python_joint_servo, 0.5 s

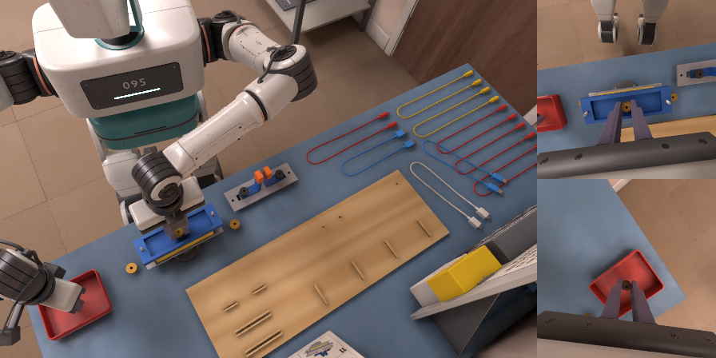R joints 118 41 -119 90 -69 80 -104, 508 -249 36, 0 0 -100, -56 -83 0, 18. L joints 120 10 -106 86 -60 83 -99, 442 3 95, 0 0 -100, -19 98 0, 18. Torso joints 209. Base. Camera 759 33 923, -40 22 -89, 34 94 8
right.servo_j([2.052, 0.713, -2.084, 1.562, -1.210, 1.401, -1.820])
right.gripper.move(0.018)
left.servo_j([2.088, 0.178, -1.852, 1.502, -1.052, 1.449, -1.732])
left.gripper.move(0.018)
torso.move(0.209)
base.move(0.000, 0.000, 0.000)

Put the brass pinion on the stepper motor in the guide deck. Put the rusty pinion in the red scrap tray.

right.servo_j([2.018, 0.715, -2.094, 1.571, -1.235, 1.364, -1.812])
right.gripper.move(0.010)
left.servo_j([2.086, 0.182, -1.855, 1.505, -1.050, 1.442, -1.734])
left.gripper.move(0.010)
